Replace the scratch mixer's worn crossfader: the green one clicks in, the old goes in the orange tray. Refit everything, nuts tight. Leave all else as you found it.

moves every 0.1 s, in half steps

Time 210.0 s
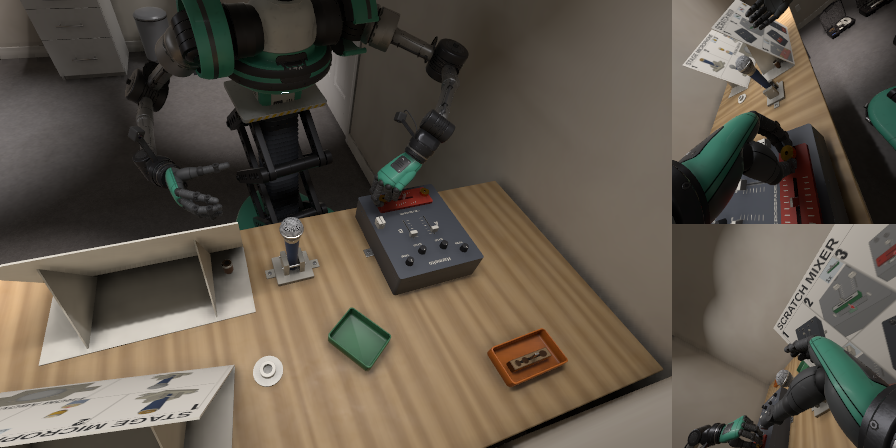C549 R449632389599484503503499400096t515488623i521606624m504606625r487607622l472604602e373641491 L545662415501600500587499549017t517469624i523437625m506439625r490457556l478458551e589609505

L502500500500612500500
L500500500500614500500
L500500500500612500500e444490404
L500500500502602500500
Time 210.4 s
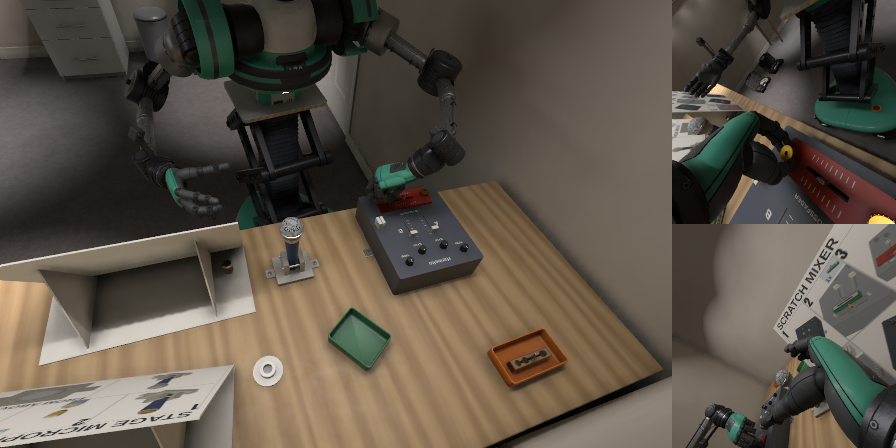C549 R449632389599484503503499400096t515488623i521606624m504606625r487607622l472604602e373641491 L545662415499600499596500471017t516469624i523437625m506438626r490457556l478458551e579609486

L500500500501588498500t498489497i499507498m500506497
L500502500500568498500t500496499i500502499m500502499
L500502502500548498500t500501500i500499500m500499500
L500500502501526498500i500498500m500499500
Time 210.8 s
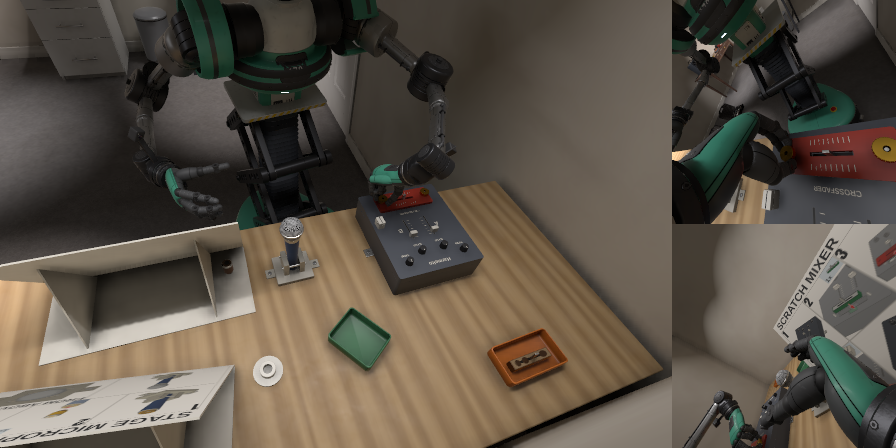C549 R449632389599484503503499400096t515488623i521606624m504606625r487607622l472604602e373641491 L545662415499600499569500427019t517470624i524436625m506437626r490457556l478458551e571607475

Lt500501500i500498500m500498500
L500500500t500502500i500497500m500498500
L500500500500500500500t500506500i500494500m500493500r500501501l500501501
Lt499506500i500495500m500492500r500500503
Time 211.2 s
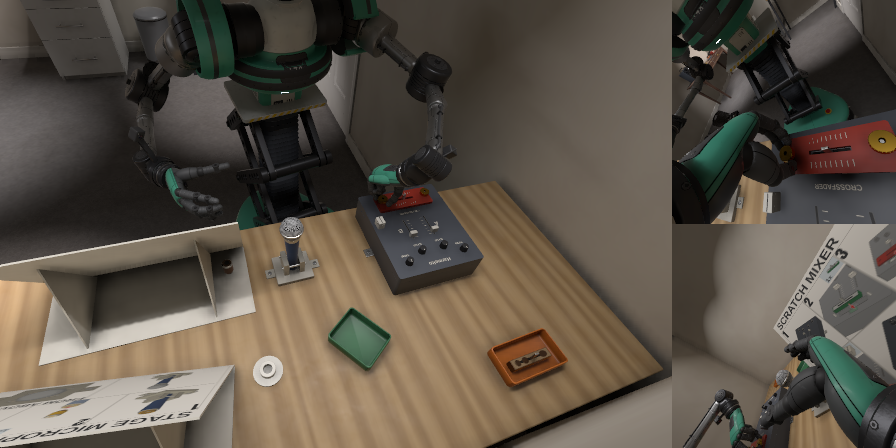C549 R449632389599484503503499400096t515488623i521606624m504606625r487607622l472604602e373641491 L545662415500600500566500425025t516473624i524432625m506433626r490457556l478458551e570607474

Lt499504500m500495500r500501504l501502505
L500498500500498500500r500502507l500501503
L500498500500486500500l500501503
L500498500500468500500r500501504l501502503e521500520
